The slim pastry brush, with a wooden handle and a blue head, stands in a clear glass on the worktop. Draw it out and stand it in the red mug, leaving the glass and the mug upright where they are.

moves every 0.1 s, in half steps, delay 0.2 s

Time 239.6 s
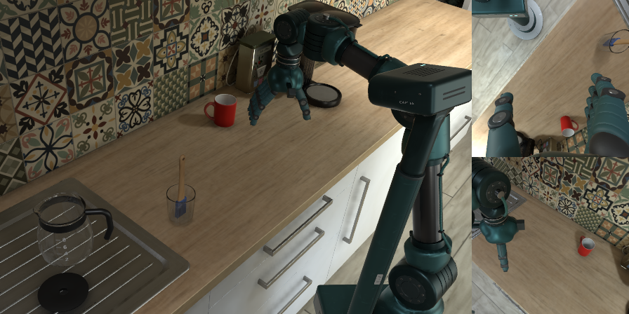C536 R545681554500600500400500492126t500424645i535574647m512574647r488574647l465574647

hold
R494504499503500504500t500503500i500496500m500496500r500496500l500496500
R486510497507502508500t500507500i500493500m500493500r500493500l500493500
R474518493508506518500t500510500i500491500m500491500r500491500l500491500
R460526489508510527500t500510499i500490499m500490499r500490499l500490499
R450532486505514537500t500509499i500490499m500490499r500490499l500490499
R443536482496518544500t500508500i500490500m500490500r500490500l500490500
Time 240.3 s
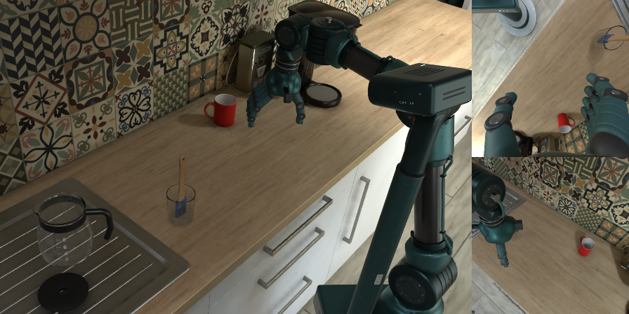C536 R540684553489599505401490495111t500434645i535563647m512563647r488563647l465563647

R446538482486522550500t500507499i500490500m500490500r500490500l500490500
R449536481476524548500t500507499i500489500m500489500r500489500l500489500
R455530482469526544500t500507499i500489500m500489500r500489500l500489500
R458530486464524540500t500508500i500489500m500489500r500489500l500489500
R460528485460522535500t500509500i500495500m500495500r500495500l500495500
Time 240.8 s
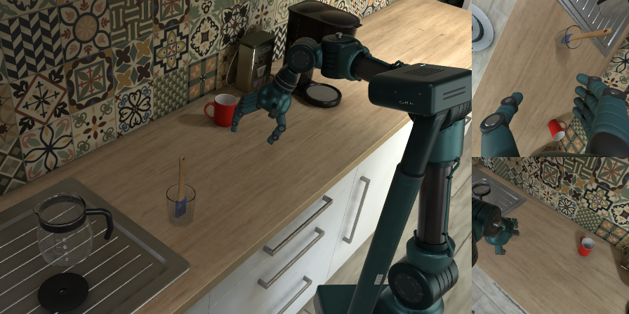C536 R526693549454589499412455517085t500443645i535547646m512547646r488547646l465547646

R462526486455522532500t500510500i500495500m500495500r500495500l500495500
R467524486452520528500t500511500i500496500m500496500r500496500l500496500
R468524487450520527500t500507500i500499500m500499500r500499500l500499500
R470524488450518525500t500506500i500497500m500497500r500497500l500497500
R472522489449516522500t500500499i500499500m500499500r500499500l500499500
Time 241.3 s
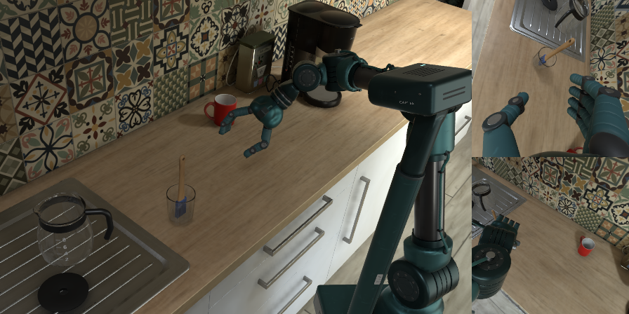C536 R517699544431569480432447551066t500454645i535539647m512539647r488539647l465539647

R473520487448514519500t500502500
R475520488447512517500t500502500i500499500m500499500r500499500l500499500
R475520488447512514500t500513499i500495500m500495500r500495500l500495500
R476520489445512513500t500501500i500499500m500499500r500499500l500499500
R477518487446510511500t500501500
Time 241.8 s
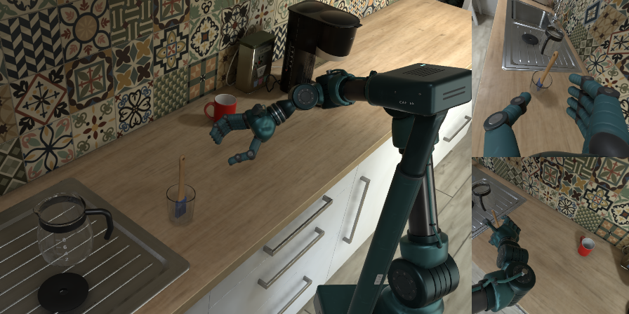C536 R510703541418545464448468579060t500459644i535537647m512537647r488537647l465537647

R481518489451508510500t500499500i500502500m500502500r500502500l500502500
R483514490459506507500
R488510493472504505500
R494506494482502504500
hold
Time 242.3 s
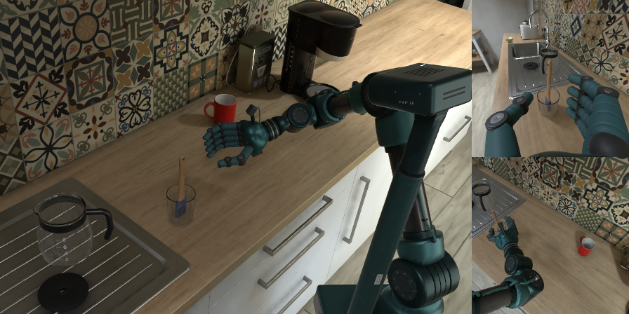C536 R505707538413523457455497589058t500460644i535537647m512537647r488537647l465537647

R500500500
hold
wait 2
R486506492498500503500t500503500i500497500m500497500r500497500l500497500
R468514484496500507500t500507500i500493500m500493500r500493500l500493500
R445522472495500509500t500510500i500490500m500490500r500490500l500490500
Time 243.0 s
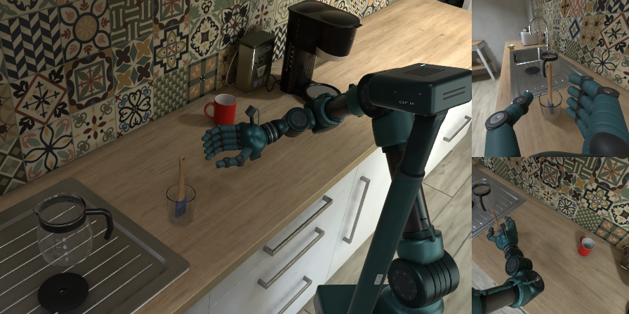C536 R504707538412520456455500589058t500461644i535537647m512537647r488537647l465537647

R429524463494500510500t500512500i500489500m500489500r500489500l500489500
R427520462494500510500t500512500i500489500m500489500r500489500l500489500
R440514469496500507500t500504500i500498500m500498500r500498500l500498500
R459508479t500514496i500495499m500495499r500495499l500495499
R474504485t500502500i500497500m500497500r500497500l500497500
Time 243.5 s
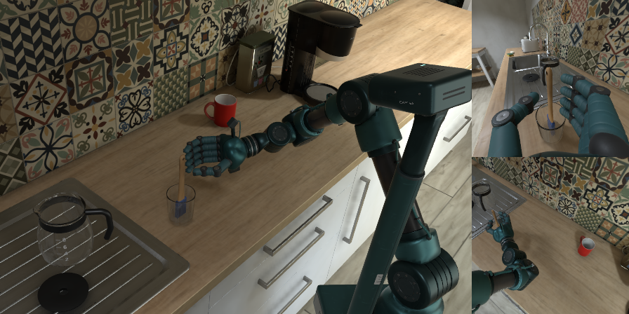C536 R488712530411511455455500589032t500473644i535523647m512523647r488523647l465523647

R488502493t500501500i500499500m500499500r500499500l500499500
Rt500509497i500496499m500496499r500496499l500496499
Rt500500501i500499500m500499500r500499500l500499500
Rt500502500i500499500m500499500r500499500l500499500
Rt500507498i500497499m500497499r500497499l500497499
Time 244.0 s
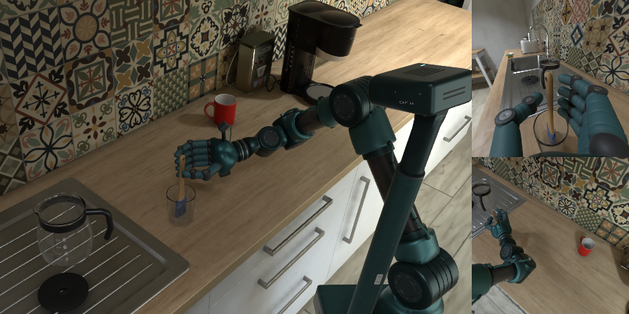C536 R485712528411511455455500589021t500480643i535519646m512519646r488519646l465519646

Rt500498501i500501500m500501500r500501500l500501500
hold
Rt500499502i500499501m500499501r500499501l500499501
R500498500t500503501i500497501m500497501r500497501l500497501
Ri500496500m500496500r500496500l500496500
Rt500505500i500495500m500495500r500495500l500495500
Rt500505500i500495500m500495500r500495500l500495500
Rt500505500i500495500m500495500r500495500l500495500
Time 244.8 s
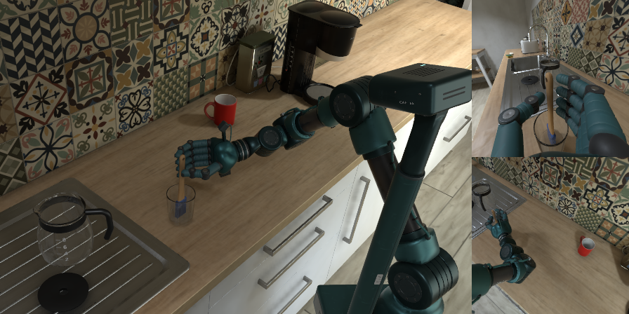C536 R485712528411511455455500589016t500482644i535516647m512516647r488516647l465516647

Rt500505500i500495500m500495500r500495500l500495500
Rt500505500i500495500m500495500r500495500l500495500
Rt500500499i500495500m500495500r500495500l500499500
Rt500500499i500495500m500499500r500500499
R500492500t500503499i500500499m500499499r500499499l500498499
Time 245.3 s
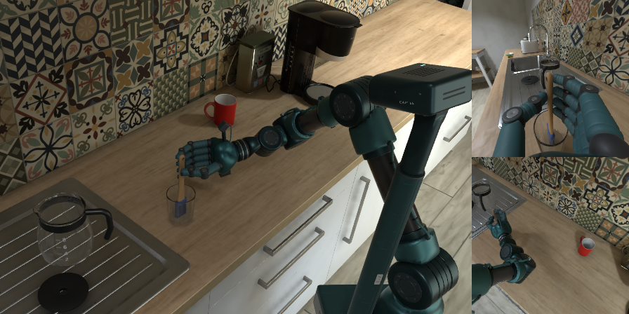C536 R485712528411511455455500589006t500486645i535509647m512510647r488510647l465511647

R500480500t500507498i500500499m500499499r500498499l500497499
R500458500t500510497i500499499m500497499r500497499l500496499
R500434500t500510496i500497499m500496499r500496499l500496499
R500410500
R500394500500504500500
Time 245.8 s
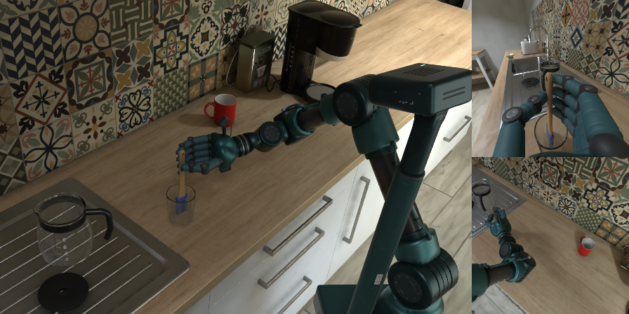C536 R485704528411511455455500589005t500487644i535509646m512510647r488510647l465510647

R503394515500508500500
R512404541499512502500
R518432574499518502500
R525460596500524500500
R525484608500528500500
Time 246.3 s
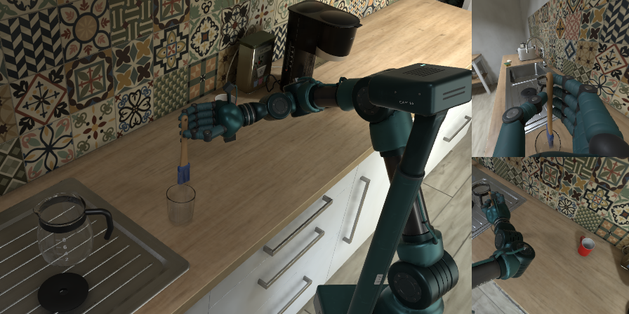C536 R487681536408511462462500593005t500487644i535508646m512510647r488510647l465510647

R526496610502530501500
R526500610501534503500
R527502609500538500500
R526500606500540500500
R524500605500540500500
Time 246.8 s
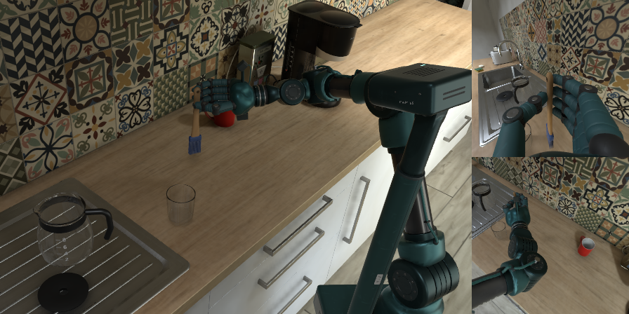C536 R493679563401511488488500599005t500487644i535508646m512510647r488510647l465510647

R523500602500540500500
R523500602500542500500
R524500600500542500500
R522502601500542500500
R522500604500540500500
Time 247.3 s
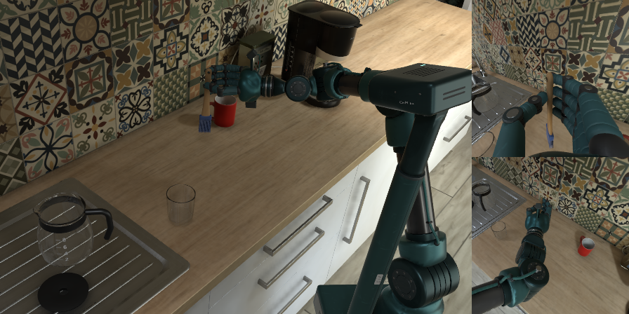C536 R499679590403510522522500598005t500487644i535508646m512510647r488510647l465510647

R521500606500540500500
R522500608500540500500
R520502607500540500500
R521502610500536500500
R521502610501532498500
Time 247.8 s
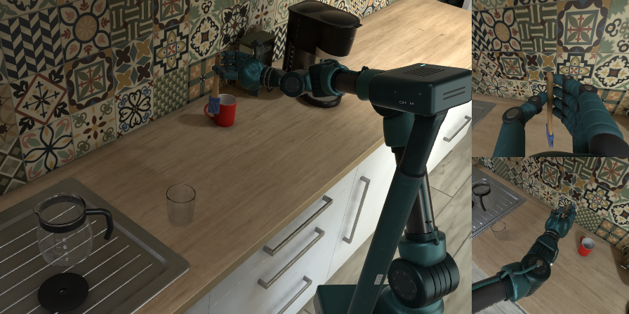C536 R505679618416510553553501585005t500487644i535508646m512510647r488510647l465510647

R523502611501528498500
R522502613500524500500
R521510606500520500500
R518520595500514500500
R513528567
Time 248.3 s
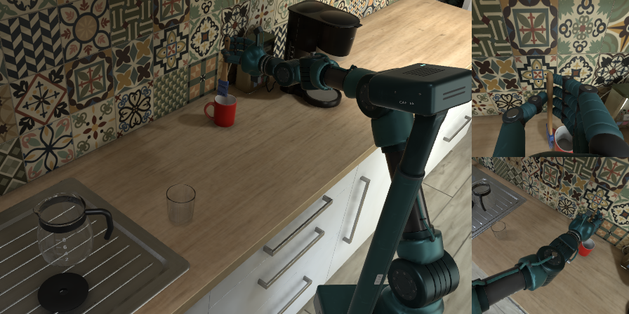C536 R511680646429511570570500571005t500487644i535508646m512510647r488510647l465510647

R508532539
R501524514
R500514504500502500500
R500502500
hold
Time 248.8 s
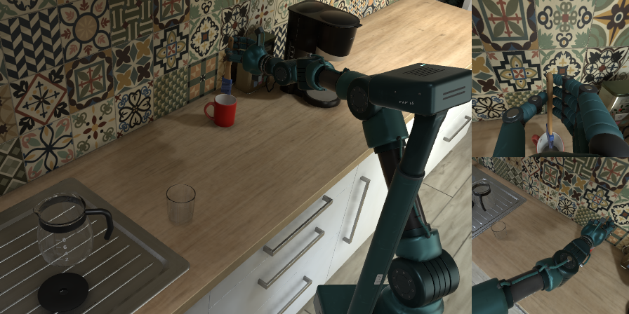C536 R513686656432511572573500569005t500487644i535508646m512510647r488510647l465510647

hold
hold
R496512495504500497500
R490530490506500494500t500509497m500495498l500496498
R480558482511500488500
R475576475518500485500
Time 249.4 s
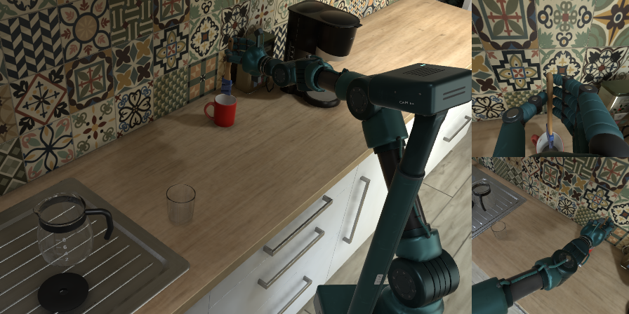C536 R513688655432511573573497569005t500487644i535508646m512510647r488510647l465510647

R472588473520498481500
R475586475517500482500
R479570479515500485500
R483556481511500488500
R490538490507500492500
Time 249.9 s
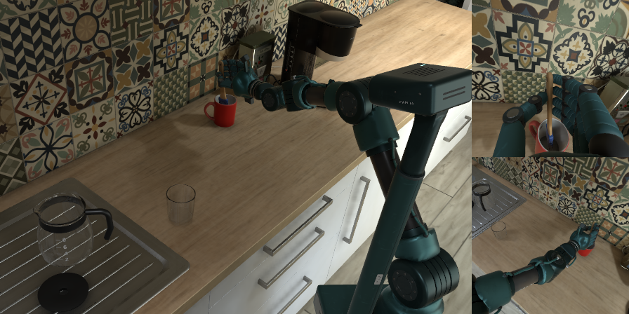C536 R507708649433510574571478567005t500486645i535509646m512510647r488510647l465509646

R491524491505500496500
R497512496
hold
hold
hold
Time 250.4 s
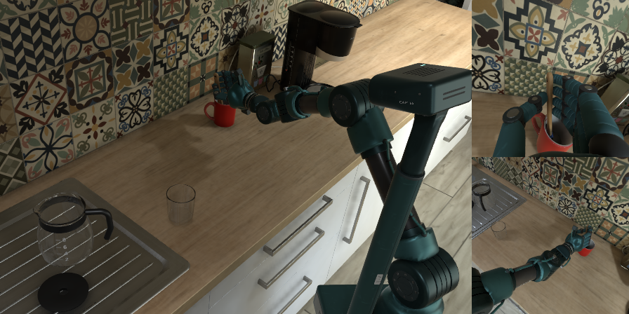C536 R505713647434509574570472566005t500486645i535509646m512510647r488510647l465509646

Rt500505498i500498499m500498499r500499499l500498499
R503500499t500501500i500499500m500499500r500499500l500499500
Rt500499500i500501500m500501500r500501500l500501500
Ri500501500
Rt500499500i500502500m500501500r500501500l500501500
R501500498t500499500m500502500r500502500l500502500
R507498492t500495500i500505500m500505500r500505500l500505500
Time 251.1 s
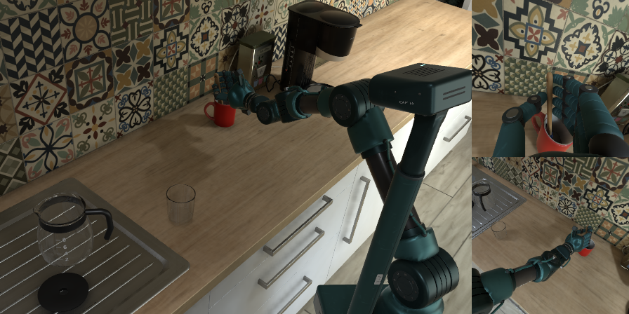C536 R505713647434509574570472566008t500485645i535510647m512511647r488511647l465510646

R513498484t500492499i500509500m500508500r500509500l500509500
R524494472t500490499i500511500m500511500r500511500l500511500
R536492460t500489499i500512500m500512499r500512500l500512500
R547480448t500488500i500512500m500512500r500512500l500512500
R553470442t500487500i500512500m500512500r500511500l500512500
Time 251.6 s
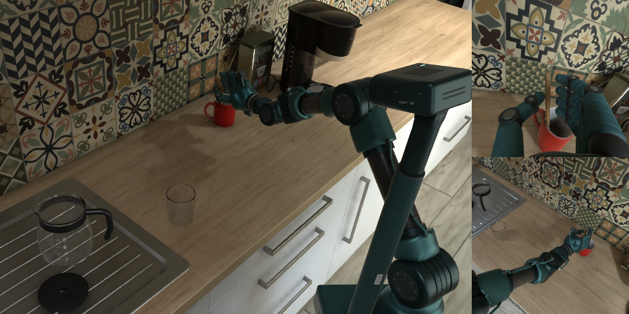C536 R509713643434509574570472566025t500478645i535520647m512520647r488520647l465520646

R552458444t500488500i500511500m500510500r500510500l500510500
R543456451t500492500l500507500
R531464465
R519478478
R509492491
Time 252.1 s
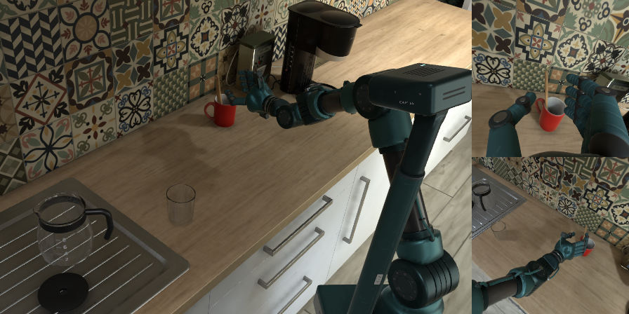C536 R521704629434509574570472566053t500464645i535535647m512535647r488535647l465535646

hold
R500500500
hold
hold
hold
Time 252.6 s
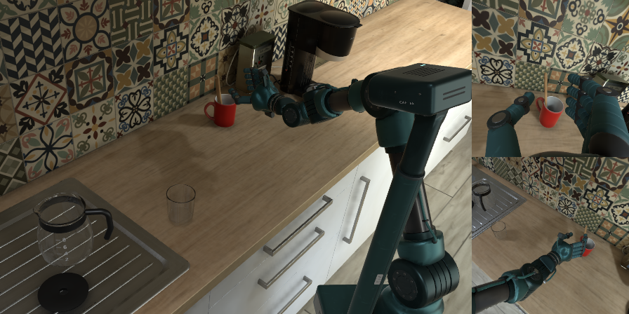C536 R522702628434509574570472566055t500463645i535536647m512536647r488535647l465536646

hold
hold
hold
hold
hold
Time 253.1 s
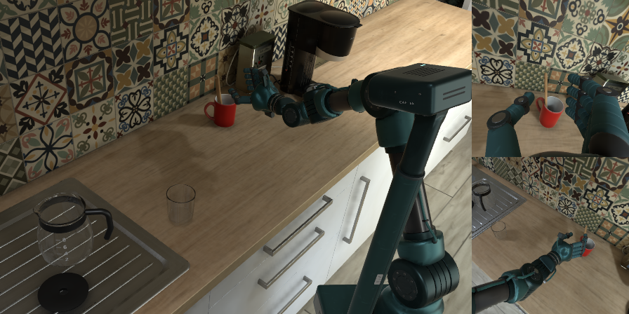C536 R522702627434509574570472566055t500462645i535536647m512536647r488535647l465536646

done
